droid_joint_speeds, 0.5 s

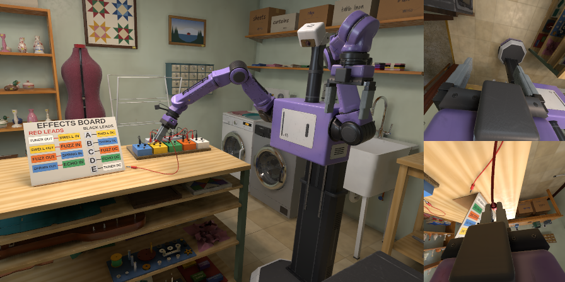R joints 137 -3 -38 92 82 -44 120, 610 -461 1047, 54 -3 -84, 5 100 0, 12. L joints 170 -20 -47 93 59 -115 -7, 383 394 1304, 0 0 -100, 0 -100 0, 94. Torso joints 775. Base. Camera 1085 863 1413, -50 -83 -26, -86 50 3

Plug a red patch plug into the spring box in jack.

[0.50, -0.27, -0.03, -0.03, -0.47, -1.08, 0.42, 1.00, 0.00, 0.00, 0.00, 0.00, 0.00, 0.00, 0.00, 0.00, -0.001, 0.000, 0.000, 0.000]
